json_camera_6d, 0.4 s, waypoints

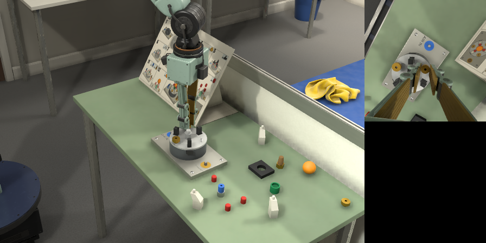R 17 -4 1528, 0 84 54, 51 -47 72, 24. Base. Camera 1693, 1 -84 -55
{"arm": {"position": [0.017, -0.004, 1.528], "rotation": [-0.859, -0.282, 0.427, 0.512, -0.466, 0.722], "gripper": 0.024}, "base": [0.000, 0.000, 0.000]}

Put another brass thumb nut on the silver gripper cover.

{"arm": {"position": [0.016, -0.004, 1.527], "rotation": [-0.608, -0.437, 0.662, 0.794, -0.329, 0.512], "gripper": 0.013}, "base": [0.000, 0.000, 0.000]}
